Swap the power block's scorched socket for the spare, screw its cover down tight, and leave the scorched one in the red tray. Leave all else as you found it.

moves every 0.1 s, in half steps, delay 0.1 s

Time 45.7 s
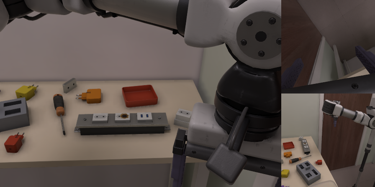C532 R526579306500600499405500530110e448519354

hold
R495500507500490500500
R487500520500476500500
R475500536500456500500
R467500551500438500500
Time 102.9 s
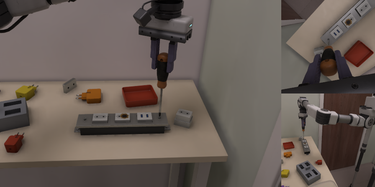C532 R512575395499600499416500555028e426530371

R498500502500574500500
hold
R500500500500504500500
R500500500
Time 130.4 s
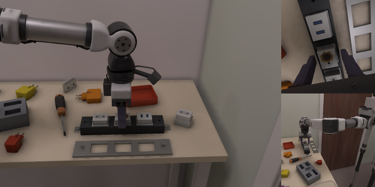C532 R487615395500600500505500400052e402539366

R500500500500500500460
hold
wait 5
R500492500
R500482500
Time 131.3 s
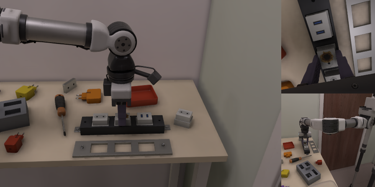C532 R487615395500600500505500400032e402539366

R500470500
R500458500
R500436500
R503412508502502498500
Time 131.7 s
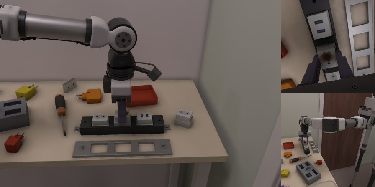C532 R487611395500600499505499400032e402537366

R511424539502516500500
R520470572500530500500
R530522601498540500500
R534532612500544500500
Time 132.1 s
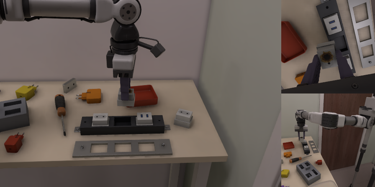C532 R490600405501600500491500400032e406532367

R532530613500544502500
R531524607502542502500
R524522584502534500500
R516518558502524500500
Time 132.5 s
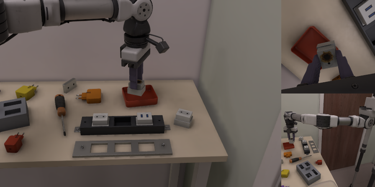C532 R497605427500600499462499408032e424538371

R506510531
hold
hold
hold
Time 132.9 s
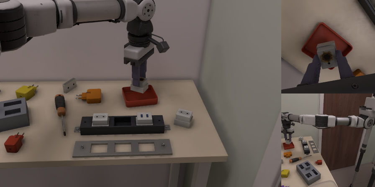C532 R499607433501600500455500411032e432540371

R500512502
R503524504
R503532504500502500500
R502530502
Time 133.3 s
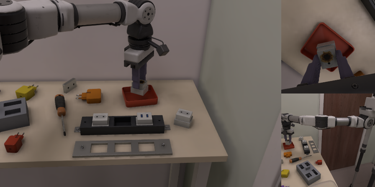C532 R499610433500600500455500411032e432541371

R500528500
R500524500
R500516500
hold
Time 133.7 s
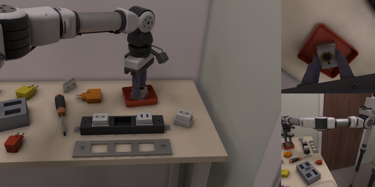C532 R499615433501600500454500411032e433544371

R500500500
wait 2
R500502500
R500506500
R500510500
R500500500
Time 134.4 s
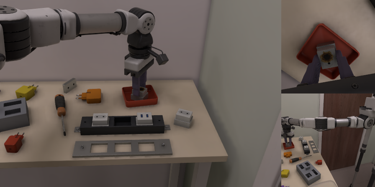C532 R499616433500600500454500411032e434545371

hold
hold
hold
hold
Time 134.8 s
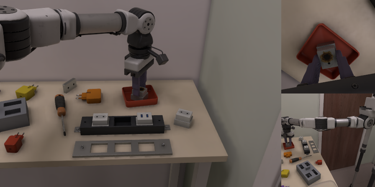C532 R499616433500600500454500411032e433545371

hold
R500500500500500500516
hold
hold
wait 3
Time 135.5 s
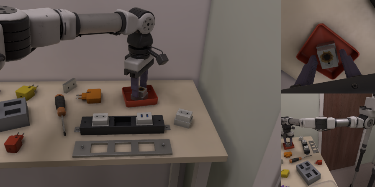C532 R499616433500600500454500411048e433545371

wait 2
R500476500500498500500
R502454498500494500508
R511444490500472500500
R518454481500446500500
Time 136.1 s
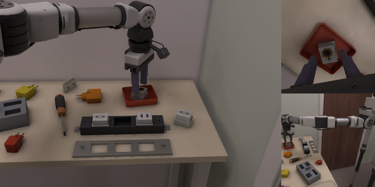C532 R499610433500600500458500409048e433542371

R525472476500430500500
R527490474498422500500
R528500472498420500500
R529502474500418500500
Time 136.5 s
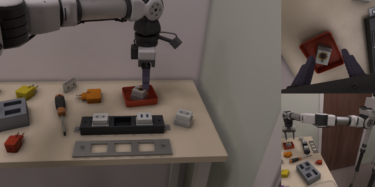C532 R504605428500600500507500400056e433538371

R529502474500418500500
R527502474500418500500
R526502472500420500500
R526500472500420498500
